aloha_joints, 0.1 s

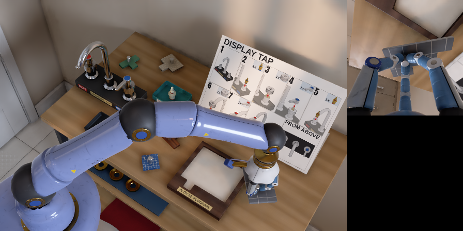R joints 46 49 -9 66 8 65 -50, 434 -456 88, 1 -1 -100, 100 -9 1, 8, tips 0 -12 145, 10 6 146, -11 7 145. Torso joints 488. Base. Camera -199 -572 1212, 51 32 -79, 53 -85 0
[0.795, 0.857, -0.165, 1.154, 0.138, 1.126, -0.875, 0.06, 0.000, -0.012, 0.145, 0.010, 0.006, 0.146, -0.011, 0.007, 0.145, 0.488, 0.000, 0.000, 0.000]

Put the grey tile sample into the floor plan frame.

[0.748, 0.830, -0.203, 1.205, 0.163, 1.109, -0.701, 0.09, 0.000, 0.009, 0.133, -0.016, -0.009, 0.125, 0.014, -0.010, 0.125, 0.488, 0.000, 0.000, 0.000]
